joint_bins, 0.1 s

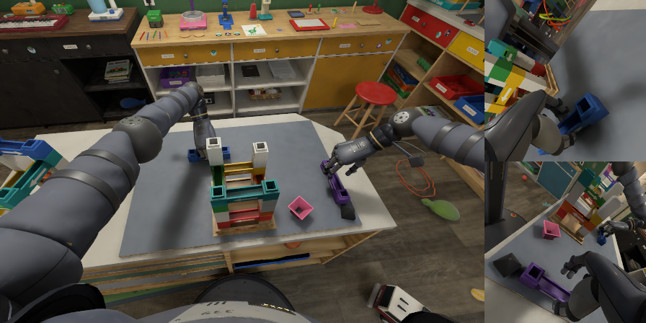R joints 78 57 -98 81 126 -66 -90, 502 -286 69, 0 0 -100, -17 99 0, 48, tips 15 15 124, 24 78 125, 6 78 125, -10 40 66, -21 39 60. L joints 73 5 -91 15 110 -105 -164, 586 161 30, 4 -21 -98, 98 19 0, 22, tips 15 -25 124, 23 -62 126, 6 -63 125, -10 -40 59, -21 -39 54. Torso joints 627. Base. Head 4 53. Camera 124 5 610, 60 4 -80, 7 -100 0

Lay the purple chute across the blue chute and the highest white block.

128 128 128 129 128 128 128 128 128 128 128 128 128 128 128 128 128 128 128 128 128 128 128 132 140 132 153 129 128 142 19 128 128 128 128 128 128 128 128 128 128 128 128 128 127 127 128 128 128 128 128 128
